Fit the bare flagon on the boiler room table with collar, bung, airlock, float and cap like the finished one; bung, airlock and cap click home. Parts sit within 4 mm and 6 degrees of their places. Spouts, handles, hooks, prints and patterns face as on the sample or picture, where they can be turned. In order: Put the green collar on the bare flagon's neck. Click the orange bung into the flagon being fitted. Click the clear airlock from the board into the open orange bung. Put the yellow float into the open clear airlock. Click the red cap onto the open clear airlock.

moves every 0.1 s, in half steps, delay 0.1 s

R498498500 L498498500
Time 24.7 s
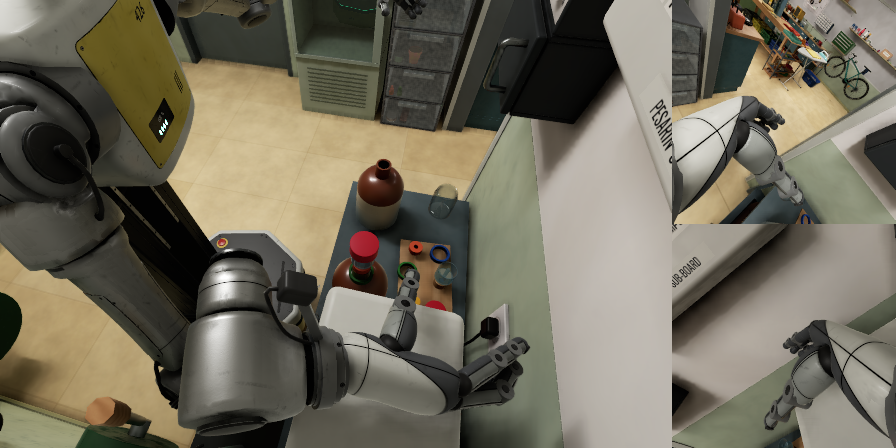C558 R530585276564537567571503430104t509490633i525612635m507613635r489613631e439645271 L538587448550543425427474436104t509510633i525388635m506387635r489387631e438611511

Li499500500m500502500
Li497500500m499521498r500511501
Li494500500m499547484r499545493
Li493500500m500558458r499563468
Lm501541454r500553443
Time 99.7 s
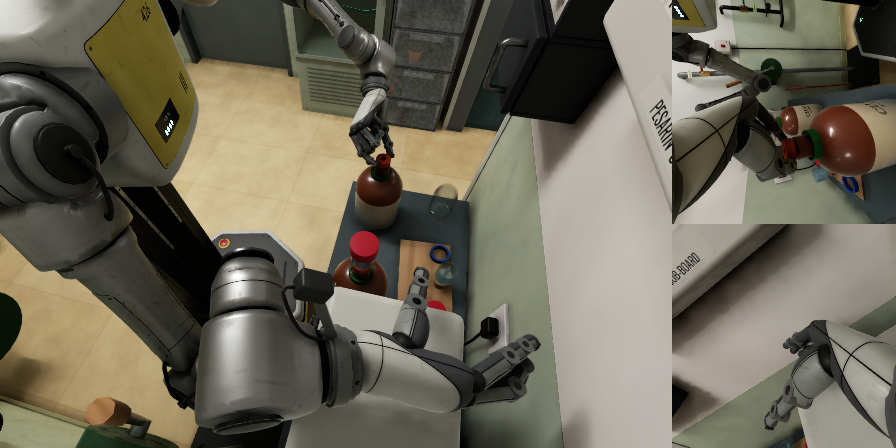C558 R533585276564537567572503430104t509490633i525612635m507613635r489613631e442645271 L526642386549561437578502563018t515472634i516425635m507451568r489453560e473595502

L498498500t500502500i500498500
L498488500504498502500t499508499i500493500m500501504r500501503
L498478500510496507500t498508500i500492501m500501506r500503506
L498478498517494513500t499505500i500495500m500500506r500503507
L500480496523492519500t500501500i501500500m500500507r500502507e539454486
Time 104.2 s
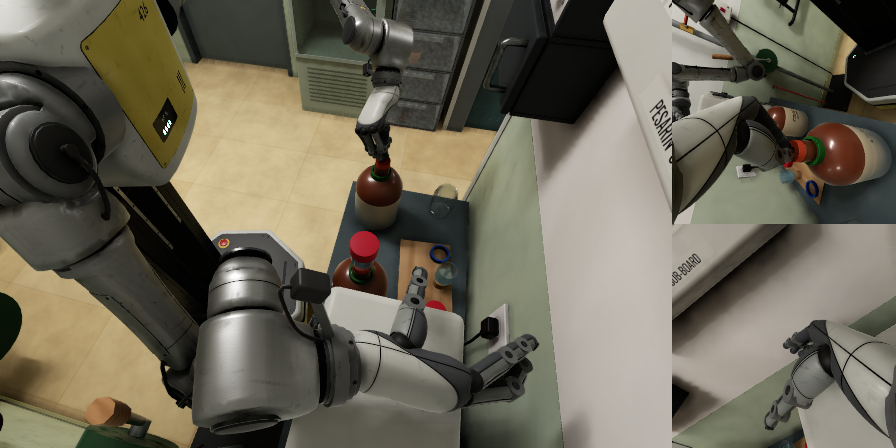C558 R533585276564537567572503430104t509490633i525612635m507613635r489613631e442645271 L526639386536588468568499573000t517457634i518444635m507453579r489456571e488581494

Lt499507502i498488503
Lt499508502i498487503
Lt499506502i499491503
Lt500499500i500499500m500500498r500500498
L500526500t500499500r500500497
L500514502t498506501i499493502m500500498r500500498
L500502502t496519501i498480502m500500501r500500501
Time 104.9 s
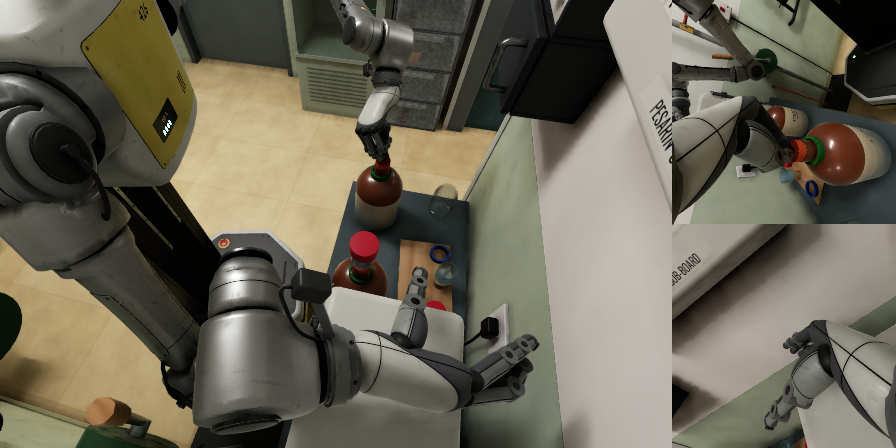C558 R533585276564537567572503430104t509490633i525612635m507613635r489613631e442645271 L526639386535588468568499573000t517457633i518443634m507453579r489456569e488581494

L498488502t495528501i498471502r500500502
L498478498t496527500i499470501r500500502
L505478486t498514499i500484499
L514488471i500495499
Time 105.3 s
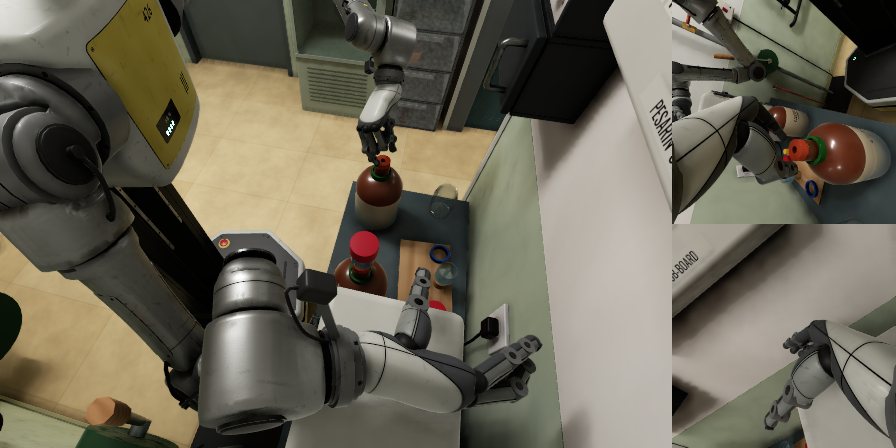C558 R533585276564537567572503430104t509490633i525612635m507613635r489613631e442645271 L527637385534588468568500573035t513484634i516413636m507453580r489456571e489579493

L531508448i499500500e537512452
L544524428498498498500t500500501i500501500e546522432
L551532419496498496500
L551536419496498496500t500499500
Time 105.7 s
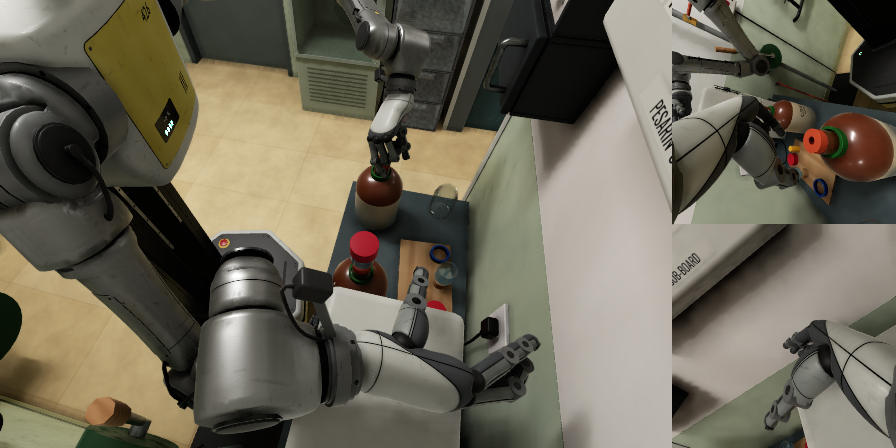C558 R533585276564537567572503430104t509490633i525612635m507613635r489613631e442645271 L535639373535588468568500573038t512487634i516412635m507453580r489456571e498584480

L549536419496496496500
L549538419496496494500
L549542419496496494500
L549544421496496494500
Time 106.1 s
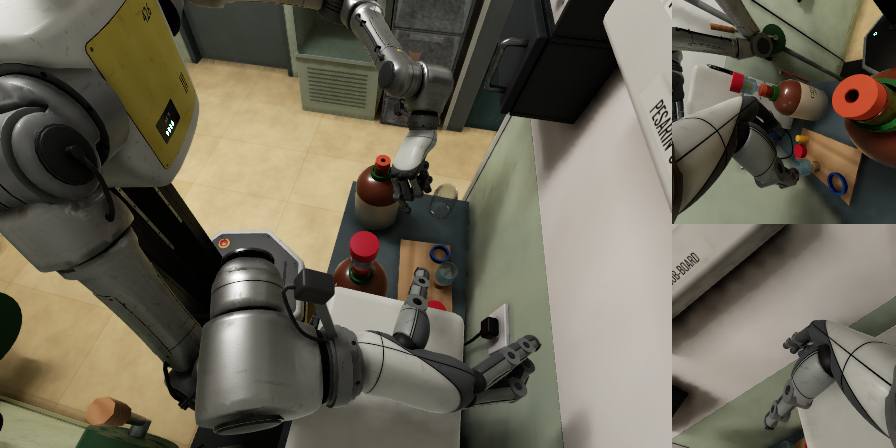C558 R533585276564537567572503430104t509490633i525612635m507613635r489613631e442645271 L546648354537586466567500575037t513486634i516412635m507453580r489456571e505592461

L548546423496496494500e517526405
L548550425498496494500
L544554428498496496500
L538556438496496496500
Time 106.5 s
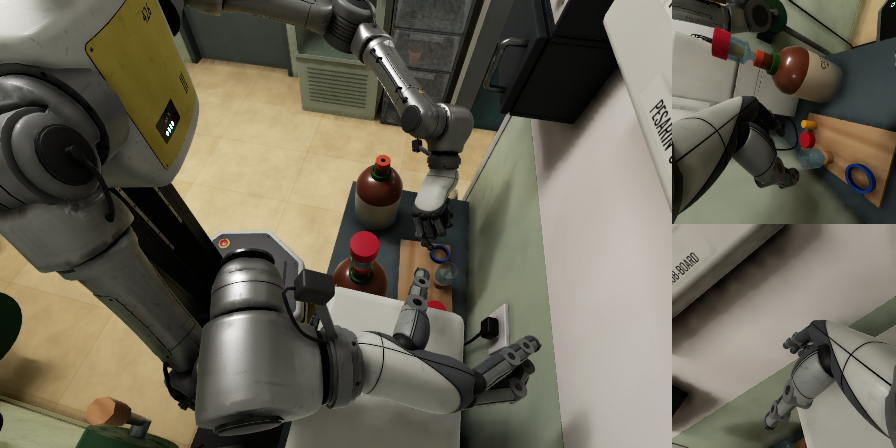C558 R533585276564537567572503430104t509490633i525612635m507613635r489613631e442645271 L557659337540585466565500576037t513486634i516412635m507453580r489456571e507598439

L526552459
L513544481
L502526494
L498508500500500498500
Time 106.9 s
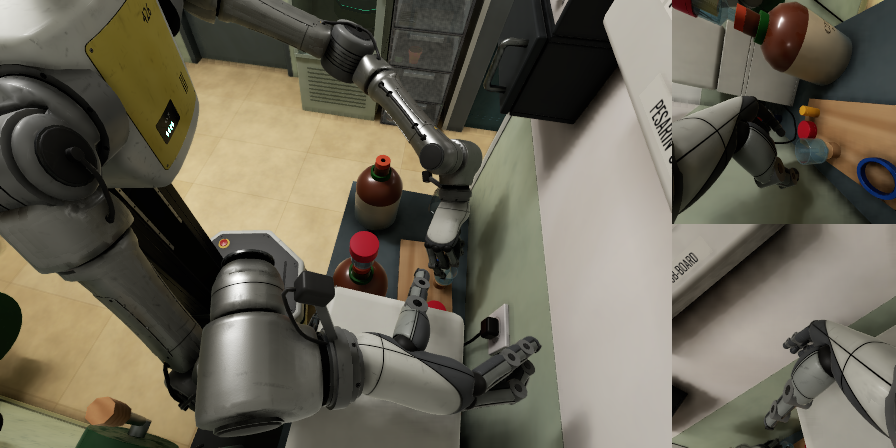C558 R533585276564537567572503430104t509490633i525612635m507613635r489613631e442645271 L562670329541584465564501577037t513486634i516412635m507453580r489456571e505603428

hold
hold
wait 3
L500496504
L500496506
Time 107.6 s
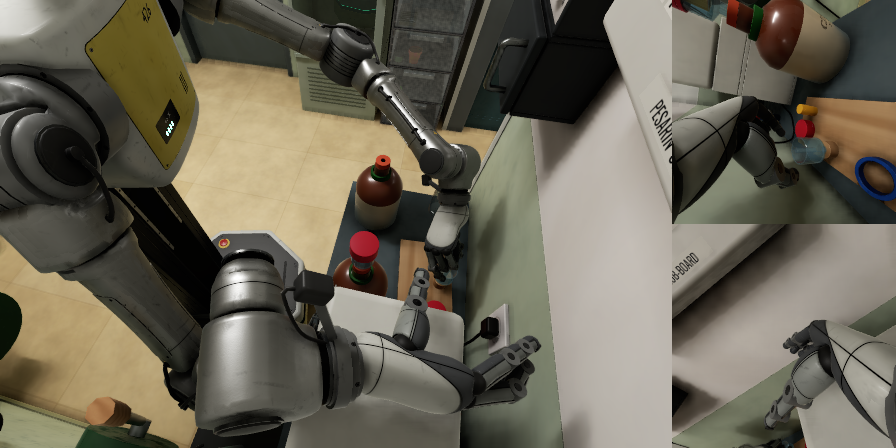C558 R533585276564537567572503430104t509490633i525612635m507613635r489613631e442645271 L562670329542584465564500577037t513486634i516412635m507453580r489456571e505603428

hold
hold
hold
L498508502
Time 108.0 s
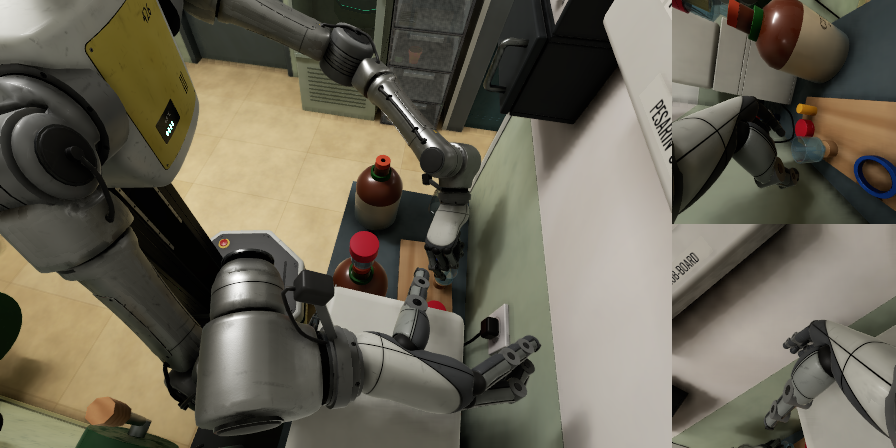C558 R533585276564537567572503430104t509490633i525612635m507613635r489613631e442645271 L563670329542584465564500577037t513486634i516412635m507453580r489456571e505603428

L498520504
L496528504
L496530502
L498526502
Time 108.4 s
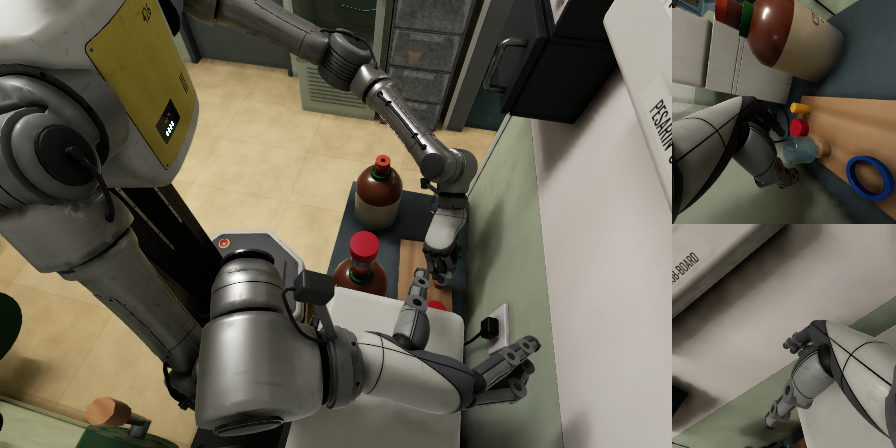C558 R533585276564537567572503430104t509490633i525612635m507613635r489613631e442645271 L563676329542584465564500577037t513486634i516412635m507453580r489456571e503606426

L498518502
L496508502
hold
L498498502
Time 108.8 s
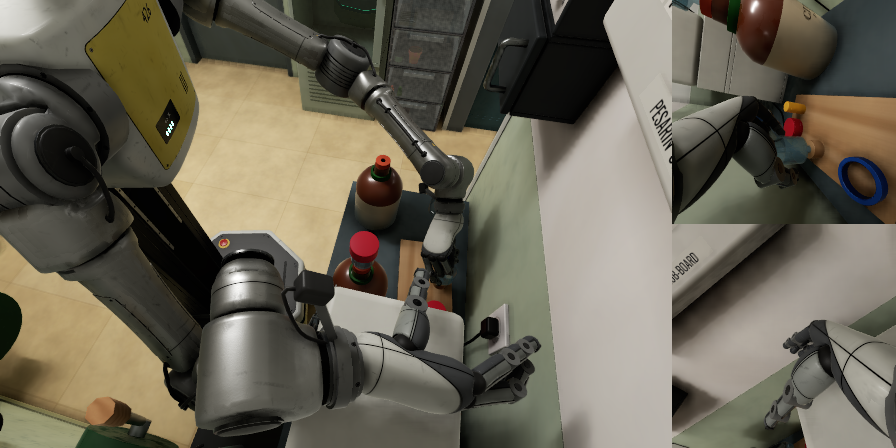C558 R533585276564537567572503430104t509490633i525612635m507613635r489613631e442645271 L563679329542584465564500577037t513486634i516412635m507453580r489456571e503607425

hold
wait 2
Lt500499500i500504500
Lt500498500i500505500
Li500505500
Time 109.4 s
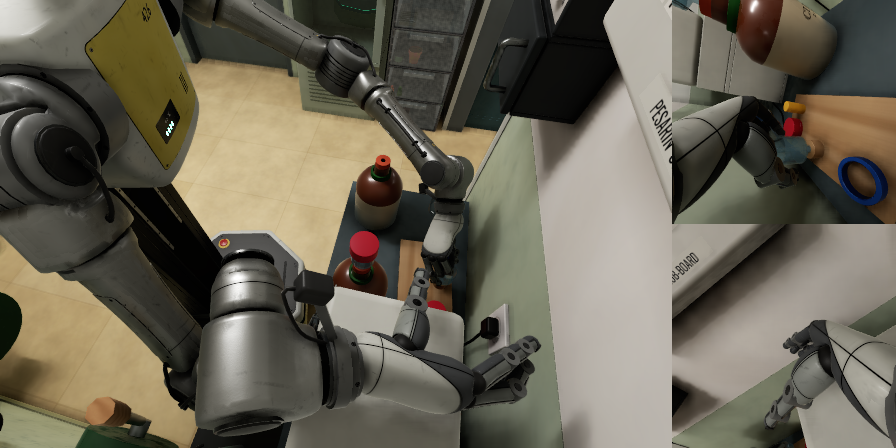C558 R533585276564537567572503430104t509490633i525612635m507613635r489613631e442645271 L563679329542584465564500577036t513486634i516414635m507453580r489456571e503607424

Lt500498500i500505500
Lt500498500i500504500
Lt501498500i500504500
Lt501497500i500504500
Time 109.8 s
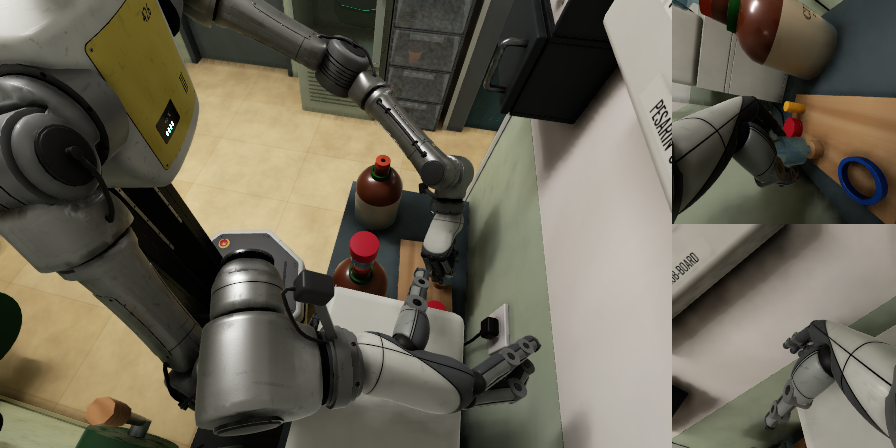C558 R533585276564537567572503430104t509490633i525612635m507613635r489613631e442645271 L563679329542584465564500577031t513483634i516420635m507453580r489456571e503607424

Lt501496500i500504500
Li500504500
Lt500497500
Lt501487498i502513497m500500498r500500498
